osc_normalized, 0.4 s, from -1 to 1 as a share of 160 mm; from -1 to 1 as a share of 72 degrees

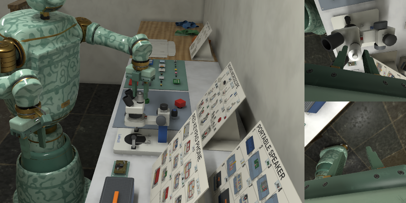R 436 -464 238, 0 0 -100, 0 -100 0, 53. L 525 38 235, 1 1 -100, 100 3 1, 38. Base. Camera 1117 -1066 826, -39 81 -44, 89 45 3

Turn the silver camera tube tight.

[0.000, 0.000, 0.000, 0.000, 0.000, 0.000, 0.03, 0.001, -0.001, 0.001, -0.006, -0.003, 0.660, 0.31, 0.000, 0.000, 0.000]
